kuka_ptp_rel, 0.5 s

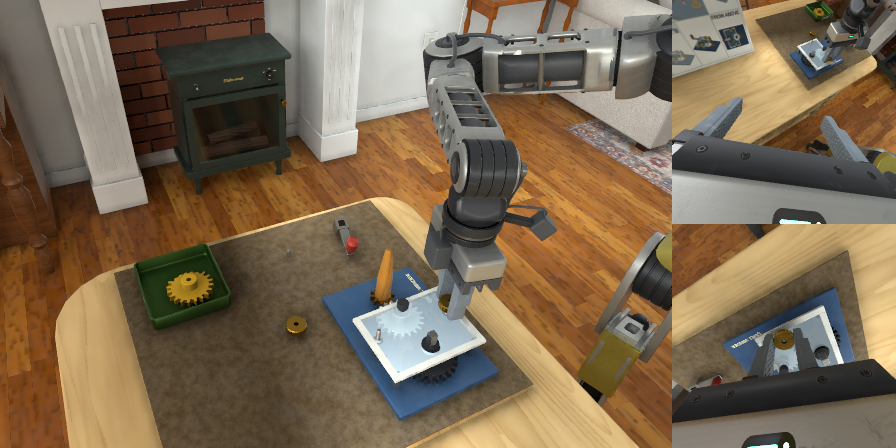R joints 58 63 -63 114 -103 94 -103, 394 -285 72, 0 0 -100, 51 86 0, 27. L joints 48 42 -26 142 -105 89 17, 353 79 256, 41 -62 -67, -85 -52 -4, 110. Torso joints 461. Base. Camera 854 -58 601, -55 -53 -64, -72 69 4

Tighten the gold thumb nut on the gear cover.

R: PTP_REL {A1 -2.77, A2 -0.72, A3 3.45, A4 -0.01, A5 -0.92, A6 1.29, A7 56.73}
R: GRIP(0.0)
